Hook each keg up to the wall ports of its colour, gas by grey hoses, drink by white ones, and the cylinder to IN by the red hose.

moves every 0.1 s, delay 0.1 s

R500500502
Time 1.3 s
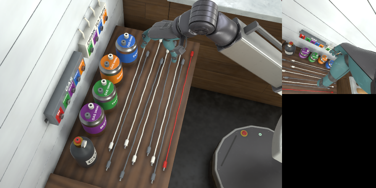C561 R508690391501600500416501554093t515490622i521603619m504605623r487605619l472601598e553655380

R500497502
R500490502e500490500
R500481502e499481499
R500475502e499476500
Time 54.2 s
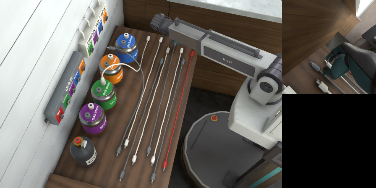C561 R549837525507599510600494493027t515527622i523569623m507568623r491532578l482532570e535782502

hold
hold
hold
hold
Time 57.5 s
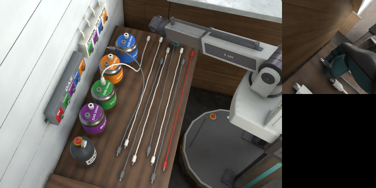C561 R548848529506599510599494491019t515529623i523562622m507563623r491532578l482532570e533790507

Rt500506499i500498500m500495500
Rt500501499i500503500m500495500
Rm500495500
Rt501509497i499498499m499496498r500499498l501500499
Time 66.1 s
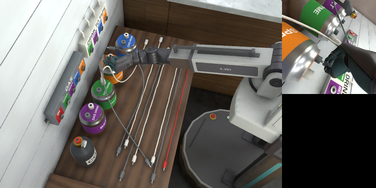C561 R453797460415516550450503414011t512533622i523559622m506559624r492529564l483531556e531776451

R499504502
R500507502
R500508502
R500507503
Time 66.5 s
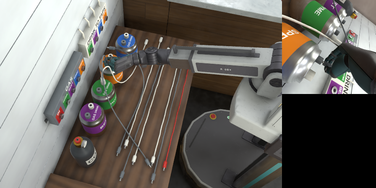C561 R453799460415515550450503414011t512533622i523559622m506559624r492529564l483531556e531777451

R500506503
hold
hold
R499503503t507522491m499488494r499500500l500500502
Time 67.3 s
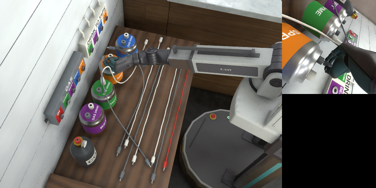C561 R453799460415516550450503414016t514532621i523563622m506563623r491530572l483531563e531778451

R499497501t502496501i501504501m500505500r500501503
R499491501498500500500t500499500i500501500r500501503l500501502
R499486501497500501500r500501503l500501502
R500489502r500501503l500501505
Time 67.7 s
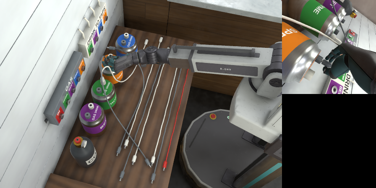C561 R453796460415517550450501414023t515529622i524566623m506568623r492531576l482532566e530775452

hold
Rm500499500
hold
Rt500501500
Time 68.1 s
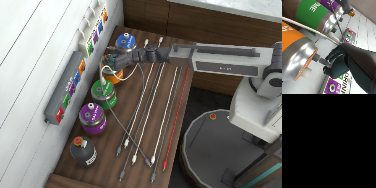C561 R453795460415516550450501413022t515529622i524566623m506567623r492532578l482532570e531774452

Rt500504500i500497500m500496500
Rm500496500
Rt500504500i500497500m500496500
Rt500503500i500497500m500496500
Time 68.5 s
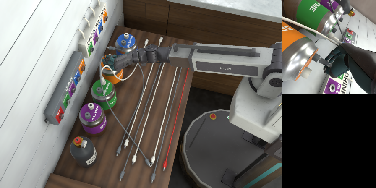C561 R453795460415516550450501413016t515533622i524564623m506563623r492532578l482532570e531774452

Rt500503500i500497499m500496500
Rt500499500i500501500m500496500
Rm500496500
Ri500502500m500496500
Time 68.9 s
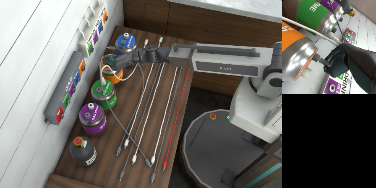C561 R453795460415516550450501413014t515533622i524564623m506559623r492532578l482532570e531774452

Rt500499500m500495500
Rm500495500
Ri500502500m500494499
Rt501509498i499498500m500495498
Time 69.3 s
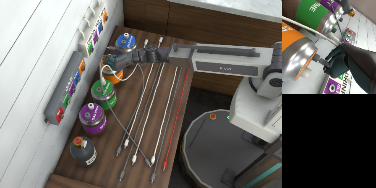C561 R453795460415516550450501413014t515531622i524565623m506555624r492532578l482532570e531774452

Rt502522492i499491498m499490494r500499496l501500497
Rt503525490i499489497m499488493l501499496
Rt503526488i499490497m498486492r500499496
Rt504529486i498489497m498484492r500499496l501499496
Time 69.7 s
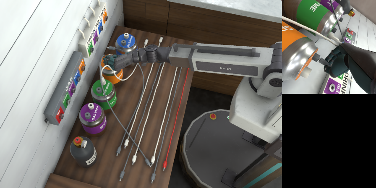C561 R453795460415516550450501414008t514535621i523561622m506555623r492531575l483531566e531774452

Rt505533483i498487496m499482490r500499496l501500496
Rt507536479i498484495m502481489r500499496l501500496
Rt508540475i498481493m500477486r500499496l501500496
Rt509543470i497478491m498475484r500499496l501500496
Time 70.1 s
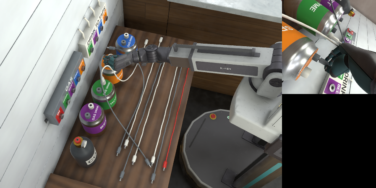C561 R453795460415516550450501414006t514536621i524560622m506554623r492530571l484531561e531774452

Rt509543470r500499496
Rt509544470i497477491m498474484r500499496l500500497
Rr500500496
R499502500r500500496
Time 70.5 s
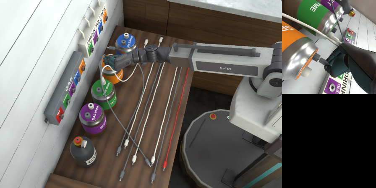C561 R453795461415516550450501414006t514536621i519560622m506553623r492528567l484531558e531774452

R499505501t509545469i499476491m497474483
R500507501
R500509501
R499511502t509546469m497473483r500500498
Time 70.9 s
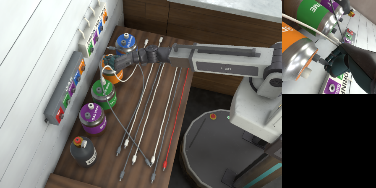C561 R453796460415516550450501413006t514536621i523559622m506553623r492529565l483531556e531775452

R499510502
R499511502t509547468i496476490m497473483
hold
R499509502
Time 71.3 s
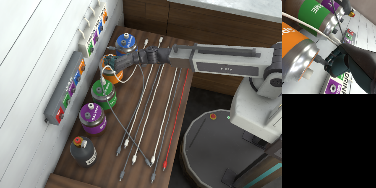C561 R453796460414515549450500413006t513535622i522559622m506552624r492528564l483531556e530776452

R499506502i497476490m497473482
R499503502
R499503501
R499503501
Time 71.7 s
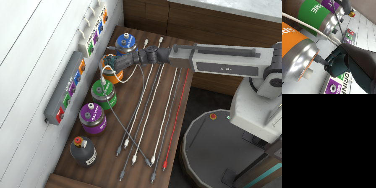C561 R453796460415516550450501413006t513535622i522559622m506552624r492528564l483531556e531776452

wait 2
R499502502t509545472i497478491m497475484r499500499l500500502
R499501502t505529486i499488496m499489492r499500503l501499504
R499500502t502505497i500502500m500507498r499502510l500500508
Rt501494500i500507501m500514500r500502508l499502512
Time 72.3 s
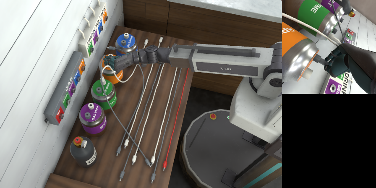C561 R453796460415516550450500413006t514535622i524559622m507553624r492528566l483530557e531775452

R499500501t501492500i500507500m499513499r500501505l499502510
Rt501492501i500506501m498511500r500501503
Rt501496500i500502500m498507499r500501503
Rt500499500l500501502
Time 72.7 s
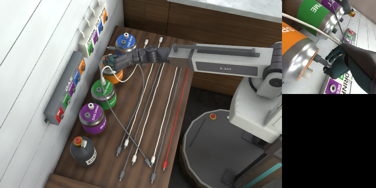C561 R453796460415516550450501414026t515528622i524568623m506569623r492531576l482532569e531775452

Rt500501500r500501502
Rm500499500
hold
Rm500498501
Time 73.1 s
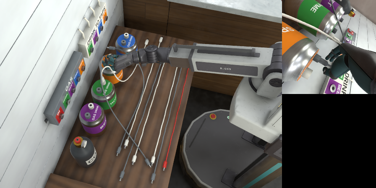C561 R453795460415516550450501414026t515528622i524567623m505571622r492532578l482532570e531775452

R502499500t500499500i500502500m501500501
R507496497
R517494497502498500500m501500500
R531495502508494499500t500499500
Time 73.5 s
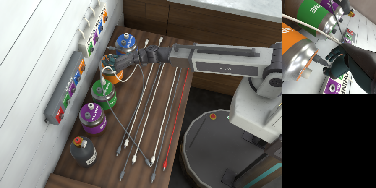C561 R454795460415516550450501414027t515527622i524568623m506570623r492532578l482532570e532774451

R541499510514490497500m500499500
R544504520519487494500
R546509528523485491500
R549511533523485488500
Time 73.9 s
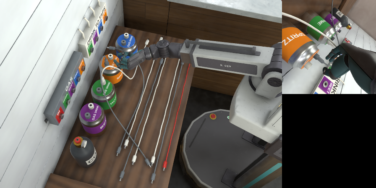C561 R472794464408511538465523409027t515527622i524569623m506569623r492532578l482532570e549770460

R551512535522484486500
R549512535520485483500
R548512535519486481500
R546512534518486479500
